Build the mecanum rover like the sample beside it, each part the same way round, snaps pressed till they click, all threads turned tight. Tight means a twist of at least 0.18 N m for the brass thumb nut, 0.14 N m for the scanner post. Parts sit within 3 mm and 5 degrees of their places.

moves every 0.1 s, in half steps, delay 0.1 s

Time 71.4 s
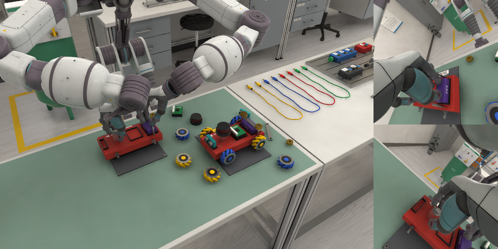C540 R433668447497600503430496572035t521530653i533585654m509586654e352598451 L460667462474595483582512444013t520458653i534425654m509425655e563614540

R500502496t500509500i500491500m500491500
Rt500510500i500490500m500490500e502482496 Lt505512502
Rt501502500i500499500m500499500e502478496
Rt501506498i500498499m500498499
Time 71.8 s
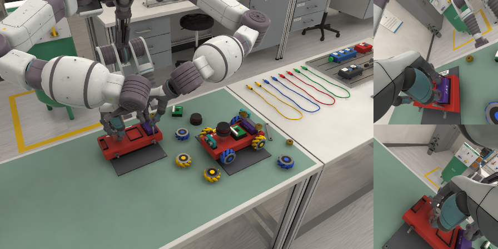C540 R433668447497600503430496572019t521538653i534577655m509577655e353595450 L460667462474595483582512444013t520459653i534425654m509425655e563614540

R500502496502518500500t502512496i499496498m500496497e496474498 Lt505512502
R500504498500558500500t501513496i499494498m500494497
R498502496500588500500t501513497i499494499m500494498e447494516
R496502498500598498500i499494498
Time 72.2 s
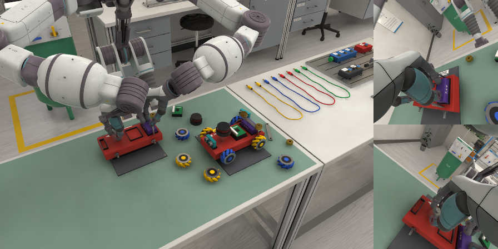C540 R434668447497600503453496588017t521539652i534577654m509577653e347592452 L461667462474595483582513444013t520458652i534425654m509425655e563614540

R498502498500600498500
R498502500502604498500 Lt505512503
R498502500502606498500
R498502500500606498500e398492557 Lt506512503
